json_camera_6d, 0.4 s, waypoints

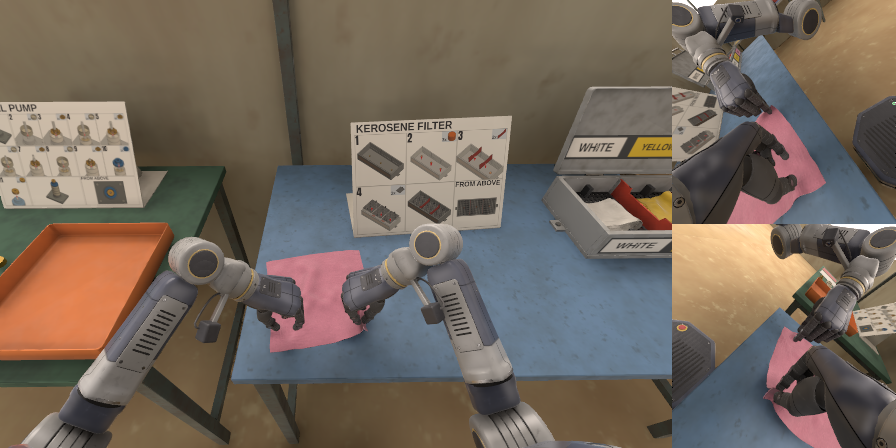R 50 195 614, 0 71 71, -100 6 -6, 0, tips 14 38 125, 17 52 126, 7 45 63, -10 43 56, -22 42 51. L -101 205 604, 0 71 71, -100 6 -6, 13, tips 14 -27 124, 16 -67 127, 6 -43 72, -10 -41 63, -21 -39 58. Base. Head 0 45. Camera 616, 0 -70 -71
{"right": {"position": [0.050, 0.195, 0.614], "rotation": [0.081, 0.707, -0.703, -0.997, 0.057, -0.058], "gripper": 0.000, "thumb": [0.014, 0.038, 0.125], "index": [0.017, 0.052, 0.126], "middle": [0.007, 0.045, 0.063], "ring": [-0.010, 0.043, 0.056], "little": [-0.022, 0.042, 0.051]}, "left": {"position": [-0.101, 0.205, 0.604], "rotation": [0.081, 0.706, -0.704, -0.997, 0.057, -0.057], "gripper": 0.013, "thumb": [0.014, -0.027, 0.124], "index": [0.016, -0.067, 0.127], "middle": [0.006, -0.043, 0.072], "ring": [-0.010, -0.041, 0.063], "little": [-0.021, -0.039, 0.058]}, "base": [0.000, 0.000, 0.000], "head": [-0.002, 0.786]}

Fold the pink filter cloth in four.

{"right": {"position": [0.050, 0.195, 0.614], "rotation": [0.081, 0.707, -0.703, -0.997, 0.057, -0.058], "gripper": 0.000, "thumb": [0.017, 0.064, 0.114], "index": [0.021, 0.027, 0.114], "middle": [0.007, 0.045, 0.063], "ring": [-0.010, 0.043, 0.056], "little": [-0.021, 0.042, 0.051]}, "left": {"position": [-0.101, 0.214, 0.602], "rotation": [0.103, 0.703, -0.704, -0.995, 0.074, -0.072], "gripper": 0.027, "thumb": [0.014, -0.017, 0.124], "index": [0.015, -0.076, 0.125], "middle": [0.006, -0.044, 0.074], "ring": [-0.010, -0.041, 0.066], "little": [-0.021, -0.039, 0.059]}, "base": [0.000, 0.000, 0.000], "head": [-0.003, 0.786]}
